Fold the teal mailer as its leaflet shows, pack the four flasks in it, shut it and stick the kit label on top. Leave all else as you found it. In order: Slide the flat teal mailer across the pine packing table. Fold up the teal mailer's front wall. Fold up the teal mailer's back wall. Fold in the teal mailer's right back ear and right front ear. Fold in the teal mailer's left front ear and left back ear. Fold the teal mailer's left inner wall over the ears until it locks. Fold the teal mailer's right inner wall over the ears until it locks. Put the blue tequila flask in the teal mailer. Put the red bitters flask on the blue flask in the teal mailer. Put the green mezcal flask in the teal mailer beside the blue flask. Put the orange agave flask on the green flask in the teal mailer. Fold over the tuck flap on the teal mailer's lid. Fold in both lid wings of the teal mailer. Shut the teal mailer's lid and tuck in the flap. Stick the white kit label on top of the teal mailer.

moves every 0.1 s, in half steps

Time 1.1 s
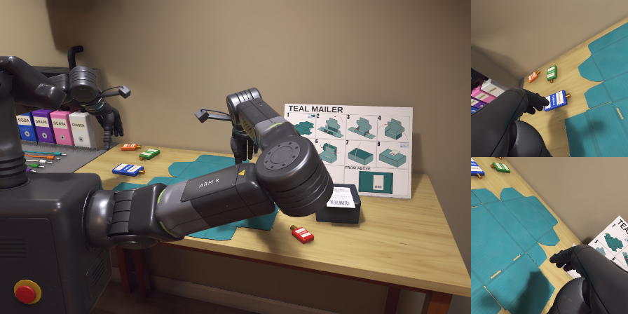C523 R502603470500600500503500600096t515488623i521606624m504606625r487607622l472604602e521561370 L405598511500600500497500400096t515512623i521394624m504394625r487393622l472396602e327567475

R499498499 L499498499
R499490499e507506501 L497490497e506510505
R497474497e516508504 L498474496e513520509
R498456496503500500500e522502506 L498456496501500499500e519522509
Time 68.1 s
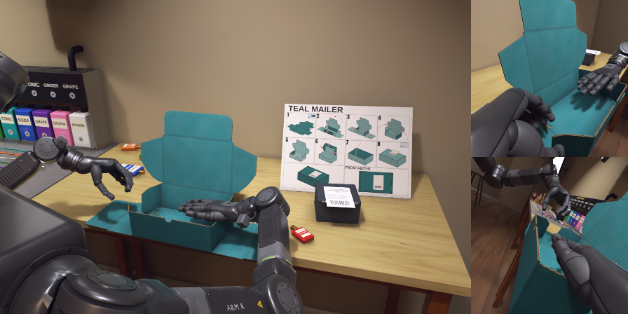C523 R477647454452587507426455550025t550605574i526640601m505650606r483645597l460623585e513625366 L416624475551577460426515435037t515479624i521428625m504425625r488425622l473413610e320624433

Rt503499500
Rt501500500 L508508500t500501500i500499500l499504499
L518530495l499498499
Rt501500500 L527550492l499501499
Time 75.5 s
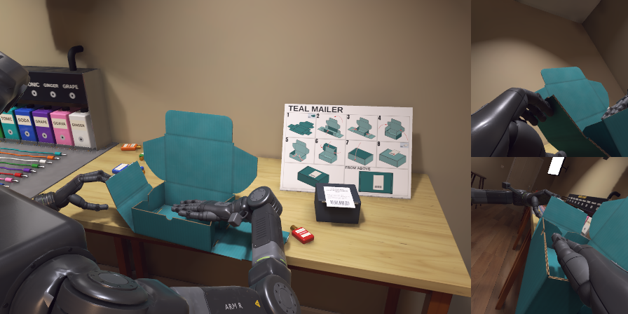C523 R472647454451587504426456551025t551605574i526641600m505650606r483645597l460623585e512625367 L407627477589540522465590474054t515488624i522418625m504419625r487418621l473417609e343659393

L526484519552510520500i499501500m500501500
Ri501503496 L533482517549510520500
R504520493t501499500 L556478519541506521500
R511520491t502499500 L579476518529502521500i500500501
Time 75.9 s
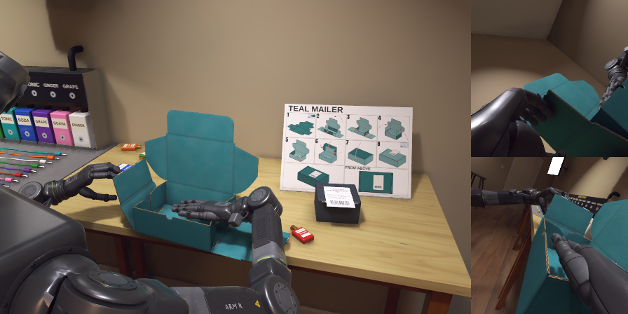C523 R472647454451587504426456551025t551605575i526641601m505650606r483645597l460623585e512625367 L412624481585543529453588505053t515487624i521420625m504419625r487419621l473417609e346657405

R515520489 L588482516522498517500
R515520489t501500500 L584492515518496513500
R514520488t499500500 L568512511513494501500
R514518488t499500500 L551528506508492491500
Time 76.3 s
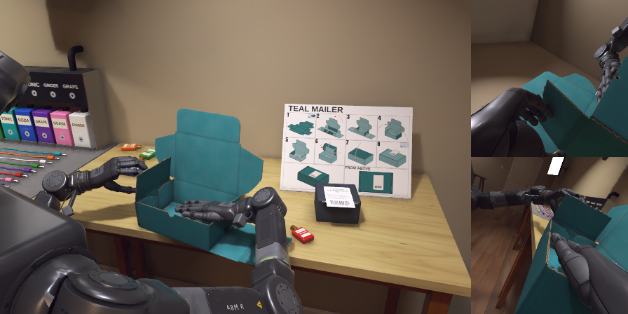C523 R475647453451587505426456551025t551605575i527641600m505650606r483645597l460623585e513625366 L430622485580547538444581517052t515487624i520420626m504419625r487419621l473417609e352656412

Rt500500499 L540534501508492497500i501500500
R507518493t502499500 L537532498512494514500
L532526494516496533500
Rt501500500 L527522492518500549500
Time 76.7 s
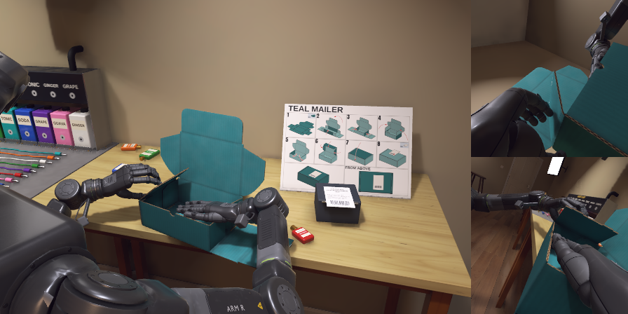C523 R476647453451587505426456551025t550605574i527641600m505650606r483645597l460623585e513625365 L437629485575549545438575521054t515487624i521417626m504419625r487419621l473417609e355657411

L520516493518500554500i501503499
Rt501500500 L517512496517500553500
L513508498511500535500
L507506498505500515500i501502500
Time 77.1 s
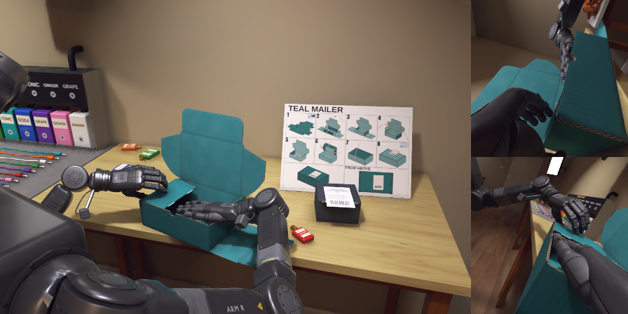C523 R476647452451587505426456551025t550606574i527641600m505650606r483645597l460623585e513625365 L439631485556564552417549529053t515487624i520419625m504419625r487419621l473417609e350651421

Li502502500
hold
hold
L504510498495502514500t500496500i501502500r500505500l500505500
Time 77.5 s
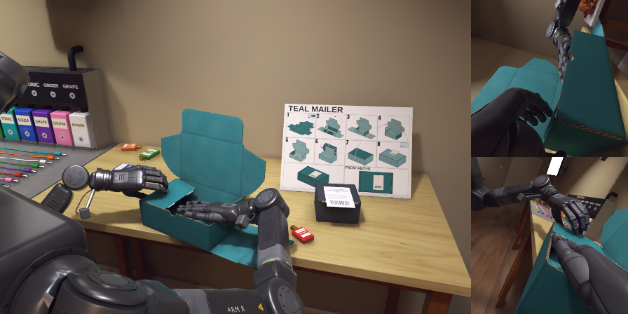C523 R476647452451587505426456551025t551606574i527641600m505650606r483645597l460623585e513625365 L439631485555565553417548529053t515487624i521419625m504419625r487419621l473417609e350651421

Rt500499501 L508516497494506527500t500492500i500504501m500502500r500506500
L508518497494506533500
L507520498493506531500
L506518497493506531500t500504500r500497500l500498500
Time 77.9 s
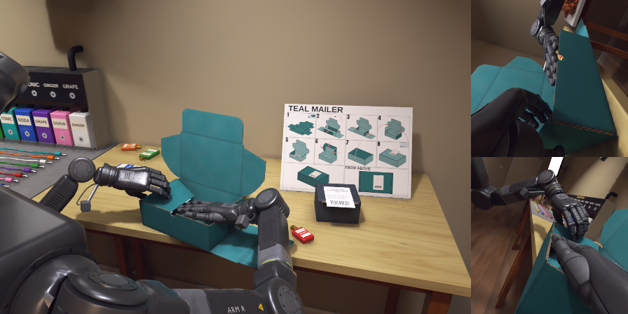C523 R476647452451587505426456551026t550605574i527641600m505650606r483645597l460623585e513625365 L440634484545575549411534530045t515480624i520420625m504421625r487424621l472422609e350646429

Rt501500500 L506518497493506531500t500502501i501500500m500502501r500500501l500500501
L501518499491504527500t500499500i501502500m500501500r500502500l500502500
L496516502490502520500t500492500i501504500r500503500l500503500
Rm500499500 L493516505488502516500t500493499
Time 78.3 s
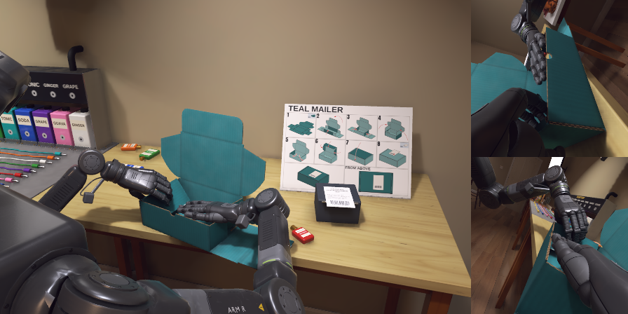C523 R476647452451587505426456551025t551605574i527641600m505650606r483645597l460623585e513625365 L440638483531584544407518531046t515481624i521419626m504421625r487424622l472423609e352642435

Rm500503496 L493516505488502516500t500494499i500505500m500503500l500501500
L492518503487502518500t500496499i500505499m500504500l500502500
L492518503487502518500t500497500r500501500l500503500
L492518503488502516500t500497500i500504500m500504500
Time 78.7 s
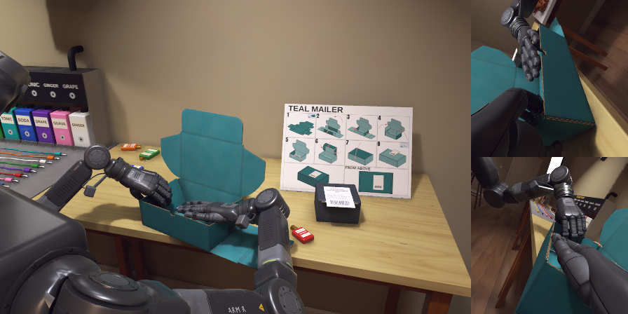C523 R476647452451587505427456551025t551605574i527641600m505650607r483645597l460623585e513625365 L438641483521591535406509532035t515473623i521424625m504423625r487423622l472425609e354638439

L490520505488500516500t500496500i500504500m500504500l500501500
L489520506487500518500t500495499i500505500m500505499
L489522506485500516500t500494499i500506499m501506499
L489518506491500510500t500494498i500507499m501507499r501502500
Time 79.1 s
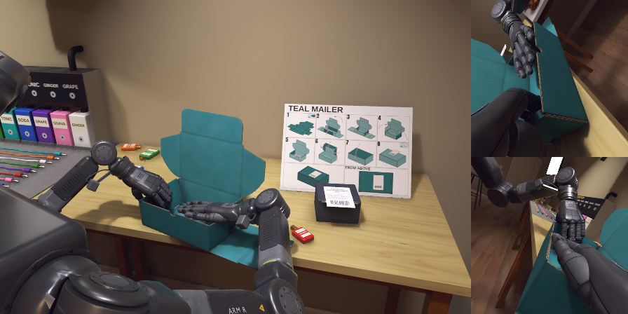C523 R477647452451587505427456551025t551605574i527641600m505650606r483645597l460623585e513625365 L437643483512595528406502533028t516468623i521426625m504423625r487422622l472424609e356636442

R499520499 Lt500495498
Lt500495499i500507499m500507499
Lt501495499i500506499m500506499r500502500
Lt501495499i500507499m500506499
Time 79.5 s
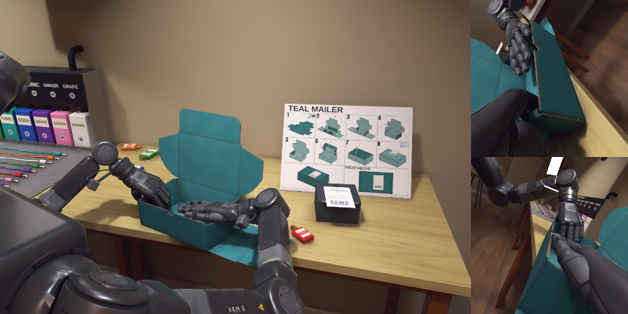C523 R476647452451587505426456551025t551605574i527641600m505650606r483645597l460623585e513625365 L436645484510596526406501533019t516463621i521430625m504427625r488423622l472425609e356636442

Lt501494498i500508499m500507499r500503499l500502500
L497500503t501493498m500507499
L496496502t501492497i500508498m500507499
L496494502t501491497i500508498m500508499r500502500l500502500
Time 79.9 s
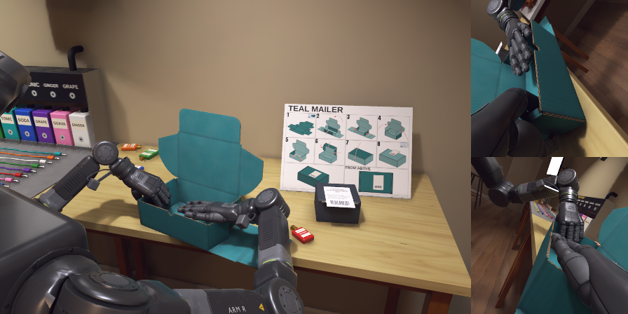C523 R476647452451587505426456551025t551605574i527641600m505650606r483645597l460623585e513625365 L436645484509596526406500533016t516461621i521432625m504428625r488425621l472426609e356635443

L497492503t501489496i500509498m500508498
L497490503t501488496i500510498m500508498l500502500
L497488503t501487495i499510497m500509497r500502500
L497488503t501486495i499511497m500510498r500503500
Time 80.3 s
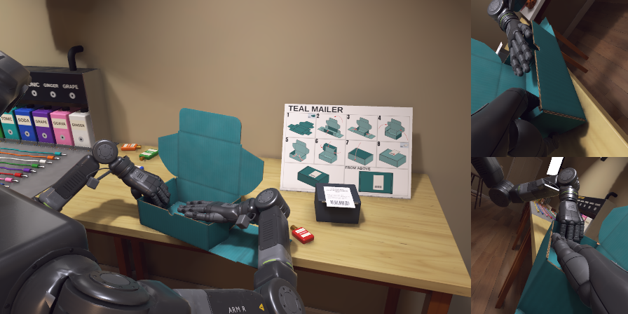C523 R476647452451587505426455551025t551605574i527641600m505650606r483645597l460623585e513625365 L435644484509596526406500533014t516460621i521433625m504429625r488426621l473426609e356635443

L497488503t501486494i499512497m500510497l500503500
Lt501485493
Lt501483493i500513497m501511497r500504499
Lt501482492i500513496
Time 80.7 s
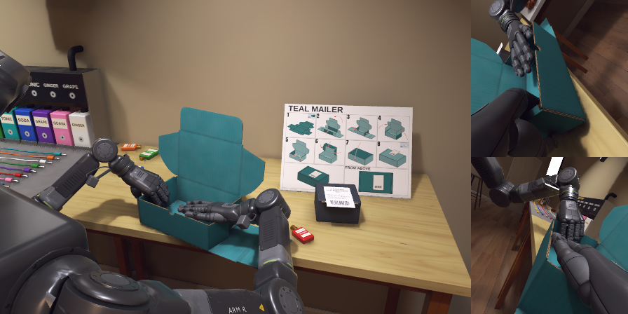C523 R477647452450587505427455551025t552605573i527641600m505650606r483645597l460623585e513626365 L435643484509596526406500533012t516459621i521434625m504431625r488427622l473427609e357634443

Lt501482492i500514496m501511497
Lt501480490i499515495m500512496
Rt499499502
Lt502478489i499515495m500512496l499503500
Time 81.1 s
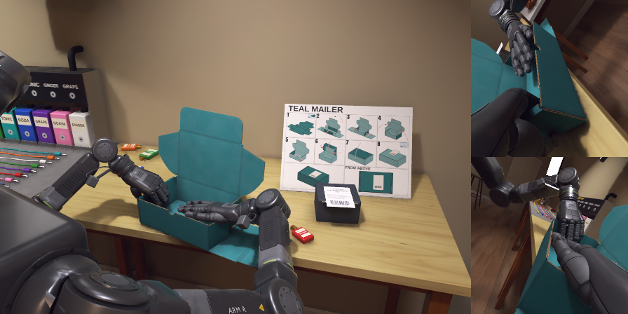C523 R477647452450587505427455551025t552605573i527641600m505650606r483645597l460623585e513626365 L435643484509596526406500533010t516459621i521435625m504432626r488428621l473427609e357634443

L499494504
L499492504t502477488i500516494m500513495r500504500e506502500
L499488504t502476487i499517494l500504500
Rt499499503 L499488504
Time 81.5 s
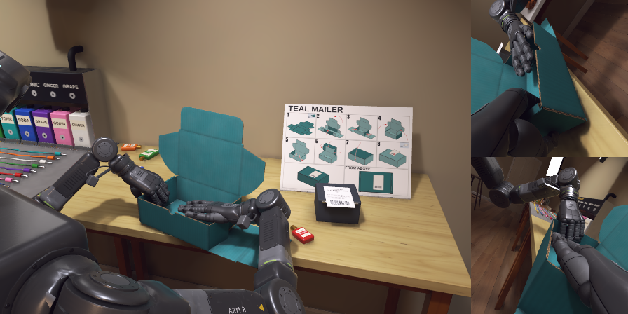C523 R477647452450586505427455551025t552605573i527641600m505650606r483645597l460623585e513626365 L435642484509596526406500533009t516458621i521436625m504432625r488428622l472427609e357635443

Ri500500499 L499488501t502475487i499517494m501513495r500505499
hold
hold
Ri500504495
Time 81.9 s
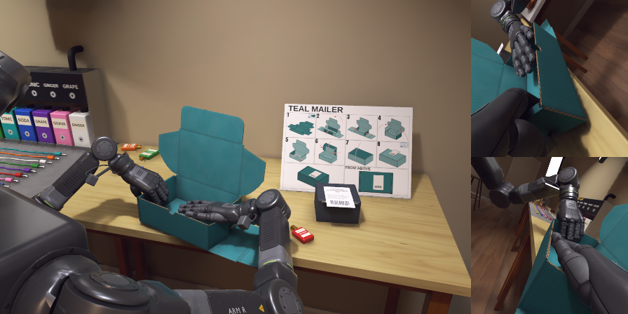C523 R477647452450586506427454551024t552606573i526639603m505650606r483645597l460623585e513626365 L435642484509596526406499533009t516458621i521436625m504432625r487429622l472428609e357634444

hold
hold
Rt499498504 L503496503500504497500t502477489i500515495
L507498504500512497500t501484493i500511497m500509497r500503499l500503500
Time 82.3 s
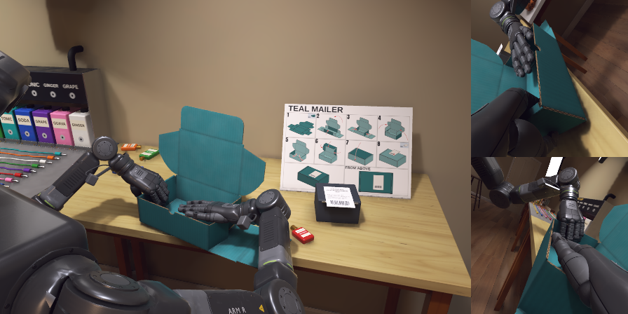C523 R476647452450586506427454551025t552606573i526641601m505650606r483645597l460623585e513626365 L435642484509596526407499536009t516458621i521436625m504433625r487430622l473428609e357634444

Rt499498504 L511500502500516497500t500494498i500504499m500503499r500501500l500501500
L514500502499516499500t499500500i499500500m500499500r500499500l500498500
L519500512499514499500t499500499i499499500m500498500r500497500l500497500
Rt500498503 L525500526501512499500t500499499i500498500m500497500r500496500l500496500
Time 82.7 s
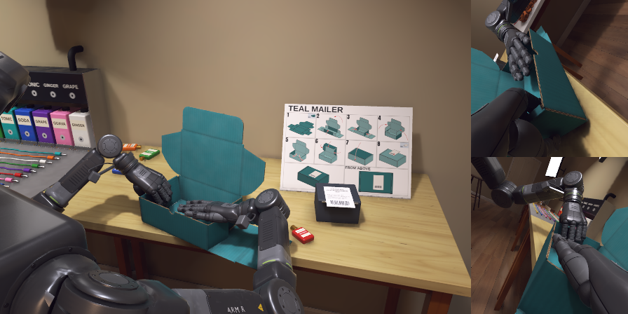C523 R476647453450586506427455551024t548606574i526641601m505650606r483645597l460623585e513626365 L438643486513596524411500546016t516464623i520433626m504431626r487428622l473427609e360633446

L528502534501510499500r500498500
L530502535500510500500i500500499r500501500l500501500
L528502534500510500500t499497498r500503500l500503500
L525502531500510500500t499496498r500504500l500504500
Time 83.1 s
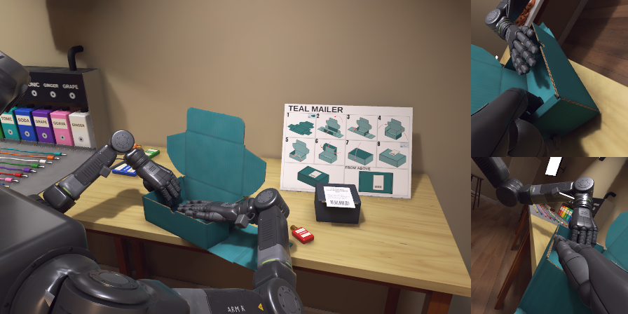C523 R476647453450587505427455552024t545606575i526641601m505650606r483645597l460623585e513626365 L443643493515596523415500552018t516464622i521432625m504429626r487429622l473427609e367628449

L516500521r500504500
Rt506497502 Lt499495498i500502499m500501500
hold
Lt498508503i500499501m500503500r500501500l500503500
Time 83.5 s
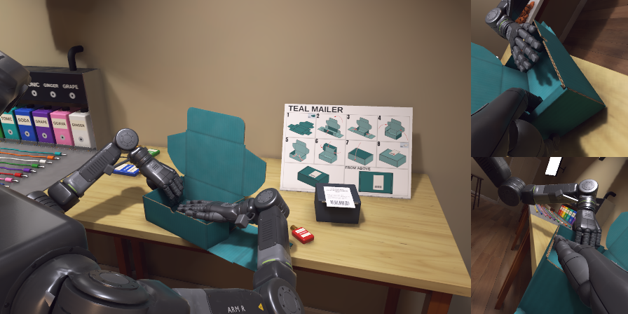C523 R476647453450587505427455552024t545606575i526641601m505650606r483645597l460623585e513626365 L445643495515596523416501554017t516463621i521432624m504430626r487431622l473429609e370626451

Rt507497502 Lt499510503i500497501m500505500r500499500l500505500
Rt506498502 Lm500506500l500505500
Rt505498501 L501500499t501496499i500503499m500502499r500501500l500502500
Rt503499501 Lt502479493i500512497m500505497r500503499
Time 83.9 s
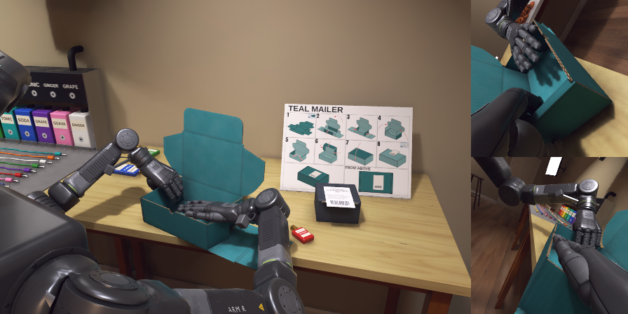C523 R476647453451587505427455552025t548606575i526641601m505650606r483645597l460623585e513626365 L445643495515596523416501554021t515468624i521431625m504433626r487431622l473434609e370626451

Rt504498501 Lt504466485i500519495m500508496r500505499
Rm500499500 Lt504468484i500517494m500509496r500505499
Rm500503496 Li499513496m500508498l500502500
Rt503499501m500504495 L508496494t504475487i499512495r500503499l500503500
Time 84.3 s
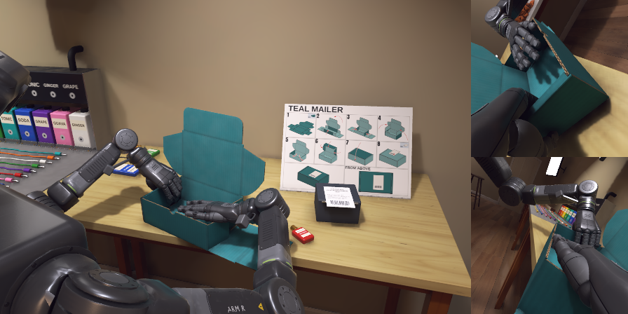C523 R476647453451587505427455552024t548605575i526641601m505649608r483645597l460623585e513626365 L444644496515596523415500553004t515458621i521440623m504438623r487436621l473435609e370626451

Rt502499501 L508494494m501507498r500503500
Lt504474487i500514495m501508497l500503500
Rt503499500 L505492494t504473486
Rm500499500 Lt504472486m500508497r501503499
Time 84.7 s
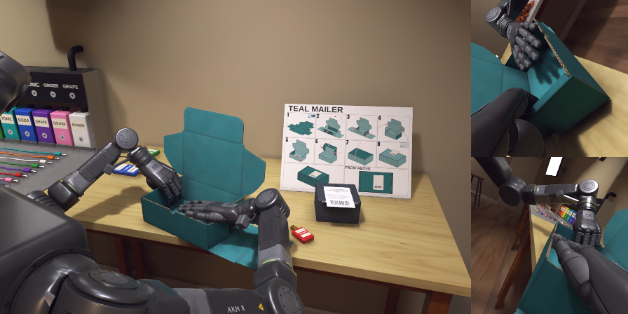C523 R476647453451587505427455552025t548606574i526641600m505650606r483645597l460623585e513626365 L444643496515596523415500553004t515459621i522441623m505439624r487438621l473437609e370626451

Rm500503496 L505492494l500502499
L504492496r500503499l500503499
Rt502499501
Ll500502500
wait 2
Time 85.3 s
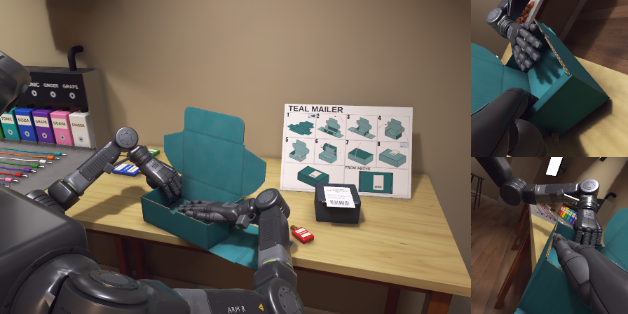C523 R476647453451587505427455551024t548606574i526641600m505650606r483645597l460623585e513626365 L444643496515596523416500554004t515459622i522441624m504439624r487438621l473438609e370626451

L505500494514500491500t503479490i499510496m500507497
L505502494526500483500t503484494i499507498m500505498r501502500
L503504494533500479500t502488496i499505499m500504499
L503504494534500477500t502490497i499503500m500503499r500501500
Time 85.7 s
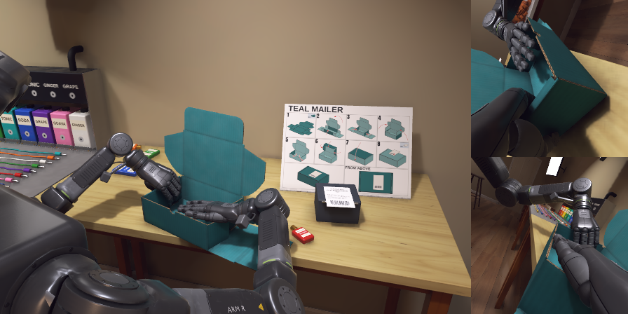C523 R476647453451587505427455551024t547606574i526641600m505650606r483645597l460623585e513626365 L445643496523590537416500554005t516460622i521441624m504439624r488438621l473438609e365631447

L503506494533500479500t501492497i499502499l501501500
L503506497530500479500t501493497i500501499
L503508500521500486500t501493498m500502499
L503510503t501495498i500501500
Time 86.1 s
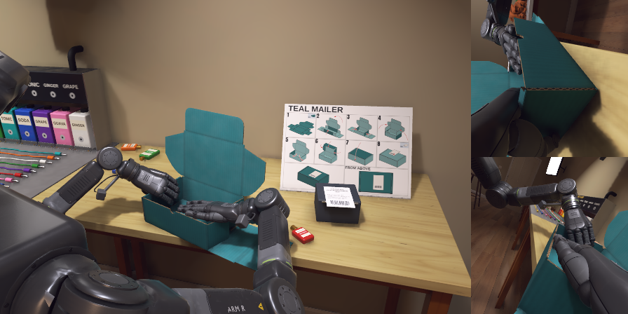C523 R476647453451587505427456552024t547606574i526641600m505650606r483645597l460623585e513625365 L445644496534577553416500554006t517461623i521440624m504439624r487438621l473438609e358637441

L503516503t499498499i499500500m500501500
L502520504501500499500t498500500m500499500r500499500l499499500
L502522504t499501500i500499500m500498500r500498500l500498500
L500526506t499500500
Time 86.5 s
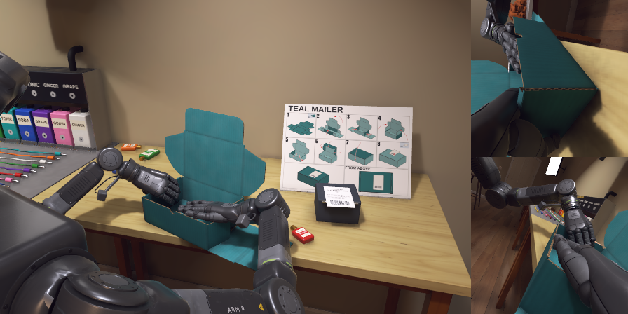C523 R477647452451587505427456552024t546606574i526641600m505650606r483645597l460623585e513625365 L445644497534577554415500553008t516463623i520440624m504439624r487438621l473438609e358637441

L500530506l500499500
L497532506m500501500
hold
Li500502500
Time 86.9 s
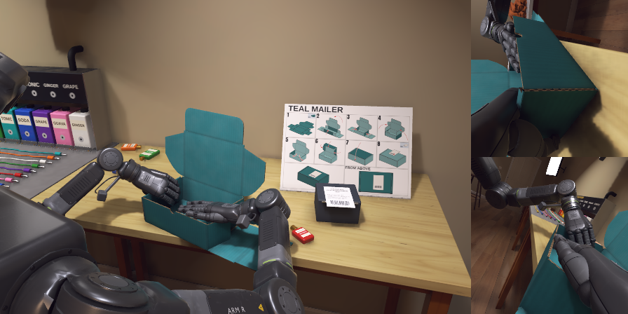C523 R477647452450587505427455552024t546607574i526641600m505650606r483645597l460623585e513625365 L445644496534578553415500553010t515463623i521439624m504438624r487437621l473437609e358637441

hold
Lt500498499i500502500
Li500502500
R499512499
R499500499
R503486503503508503500t505498501e512500484 Li500502499
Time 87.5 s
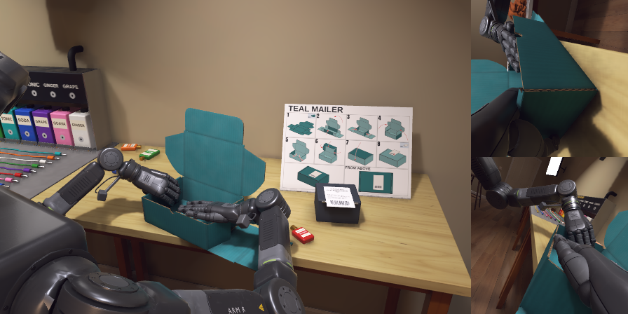C523 R477647452450587504427456552024t547606574i526641600m505650606r483645597l460623585e513625365 L445644496533578553415500553009t515463623i521441624m504439624r487437621l473437609e358637441

R510472512506526500500 Lt501498499i500502499
R516462521507538498500t503499501 L497530506
R519460523508544497500t503500500 Li500502499
R524462506506536497500t503500500 L497524503i500501499m500499500r500499500l500498500
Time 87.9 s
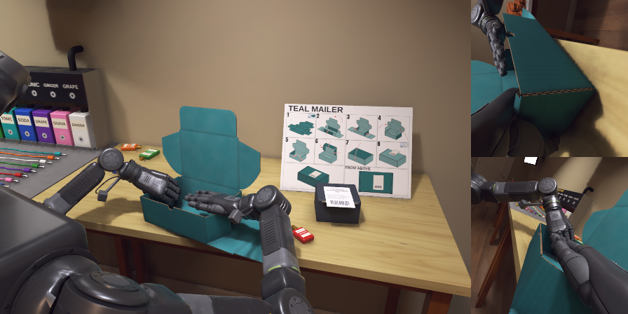C523 R480640456454587519440454566026t553604575i526641600m505650606r483645597l460623585e518626358 L445645497533578553415500553009t515464623i521441624m504439624r487437621l473437609e358637441

R534464472t503500499 L499518501t501498500
R542466449m500499500 L499514501t501500500i500499500m500497500r500498500l500498500
R545468439t502499500m500503496 L499508501m500498500
R544468437m500504495 L499502501t501508501i500495501m500495501r500495500l500493500
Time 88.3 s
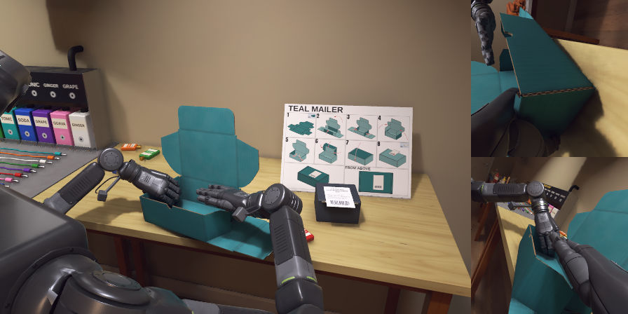C523 R488633448457587524445454570026t556604574i526641600m505648608r483645597l460623585e524625348 L445645497534578553415500553011t516464623i521440624m504436624r487435621l473435609e358637441

R544468437500500500500 L499496501t500512501i500491501m500494501r500495500
R532474450t499500500 L497480500t500512501i500492501l499494500
R516486474e513490477 L496454496t499510501i500492501m500494501r500495500l499495500e506492508
Re505492494 L498434493496502502500m500496500r500497500
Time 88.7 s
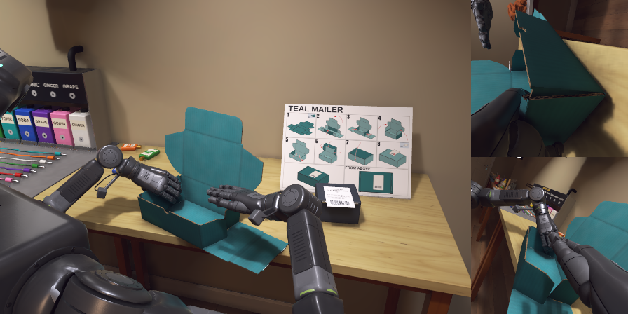C523 R495628438457587524445454570027t555604575i526641600m505650606r483645597l460623585e529623339 L445641497534577554416500553032t516476624i521429625m504430625r487429621l473427610e358636442

Rm500499500 L507426493483504509500t499506500i500495500m500495500r500496500l500496500
R499500499m500503496 L517428496471506517500t499504500i500496500r500497500l500497500
L525426496461510524500
L535440483455508529500i500499500
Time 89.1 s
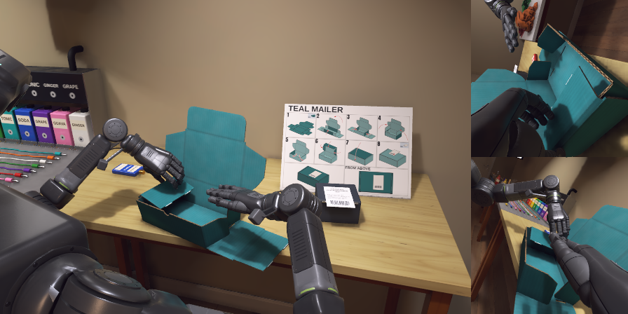C523 R494628438457587523445454570027t555604575i526641600m505649607r483645597l460623585e529622339 L448626496527589537418501557044t515483624i521424625m504425625r487425621l473423610e369624452

Ri500500499 L548472462452504532500t500499500i500501500
L552504452453500533500t500498500
Ri500500499 L549524453459498530500
Ri501504495 L534548466470498521500
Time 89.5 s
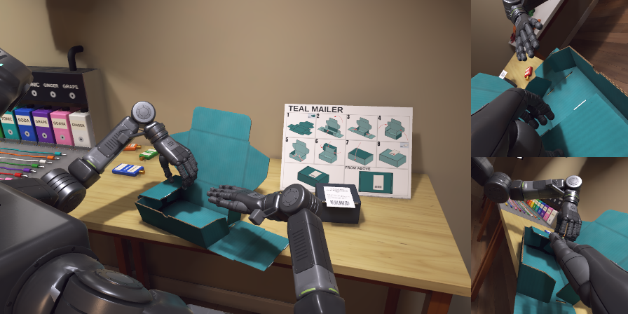C523 R495629438457587523445454570026t555604575i526639603m505650606r483645597l460623585e529622339 L457625487507600506418502558044t512484624i521425625m504425625r487425621l473423610e386612456

L516582482485498511500t504497500
L501606493493498505500t506496500
L496634499t508492501
R503504511 L501502511496500499500t512492502i500498500m500497500r500497500l500497500
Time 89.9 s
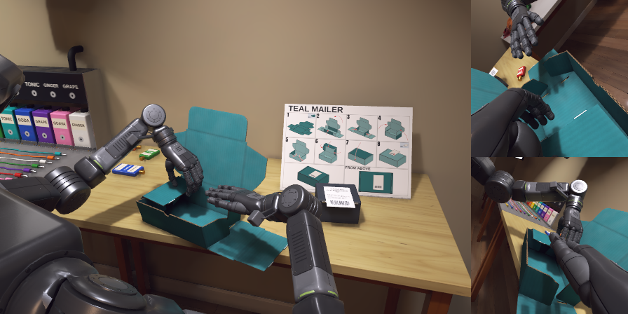C523 R494628436457587524445454569027t555604575i527640601m505650606r483645597l460623585e529622339 L459627483500600505418497557050t506490622i521425625m504425625r487425621l473423610e390611455

Lt514490502
R500498506 L500502506494500492500t513491501
hold
Lt504497501
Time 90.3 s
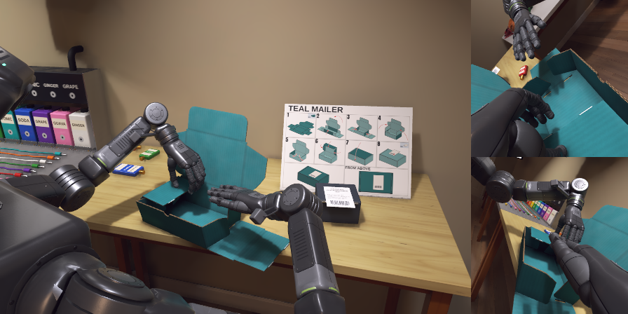C523 R495629438457587523445454570027t555604575i527641601m505650606r483645597l460623585e529622339 L460626485500600503418498557043t519480624i521423625m504422625r487422621l473420610e390610455

R486504506 L494504497502498489500t498498500i500501500m500501500r500502500l500502500
R470520530500498500500 L494504500506496476500t496502500i500502500m500503500
R455534549 L492504500510494468500t495502499
R449538556500498500500 L490504502511492464500t494502500
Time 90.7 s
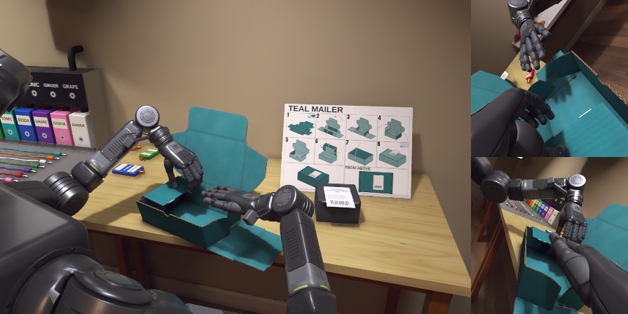C523 R490632443456587523444454569027t555604575i527641601m505650606r483645597l460623585e526624344 L460626485513599507417507555041t518480624i521424625m504425625r487424621l473422610e385616454

R450536555501498499500 L490504502511492464500
R453534552501496499500 L492504500513492465500t495503500
R464534540 L493504499513492465500
R481536521 L493504499514492464500t497504500
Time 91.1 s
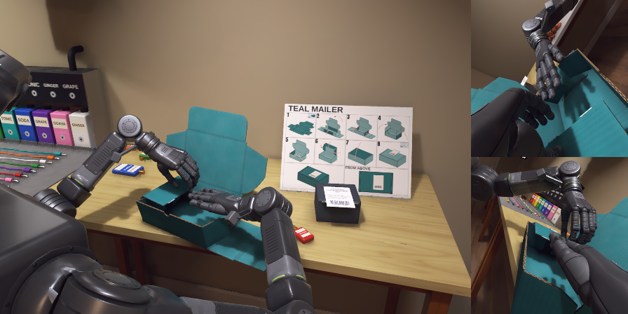C523 R481639453456587522443454568027t555604575i527641601m505650606r483645597l460623585e520627354 L460625485532593515417520552039t514479624i521425625m504425625r487424621l473422610e377626450

R496532504 L494502500510494471500t499504501
R501522499 L496502502505496486500t500505501
R500512503501500499500 L499502501503498494500t501505501
R499506510503500497500 Lt502504501
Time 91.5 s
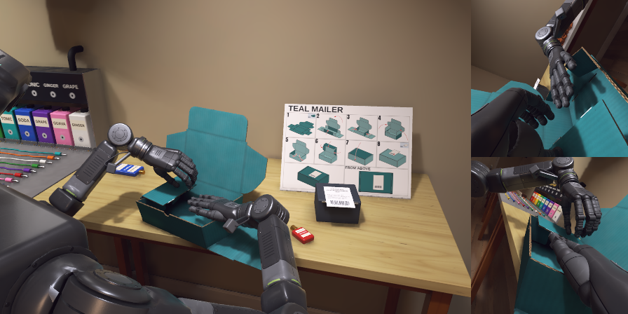C523 R480645455457587523443454568027t555604575i527641601m505650606r483645597l460623585e518629354 L460624485546586521419530551041t512481624i521425625m504425625r487424621l473422610e374631446

R498502514504500496500t502500500
R496502516505500494500 Lt503504501
R499504516507500495500t500501500 Lt504504500
R499504516507500495500
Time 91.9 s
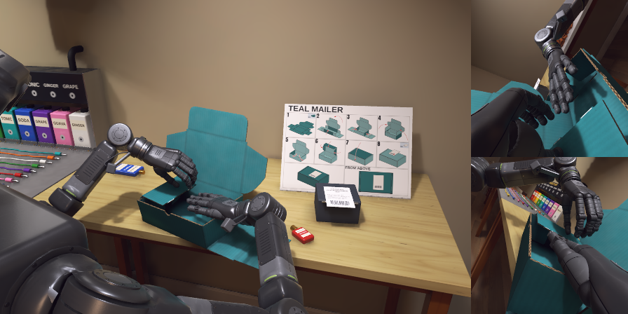C523 R480645458460588526441454566027t557603574i527641601m505650606r483645597l460623585e517629356 L459624485546586522419530551042t512481624i521425625m504425625r487424621l473422610e374631446

R501504514505500494500t499501500 Lt505504500
R499504513505500494500t495502500
R500506508t495502500 L497508500t506503501
R500508503499500501500t499500500 Lt506502501
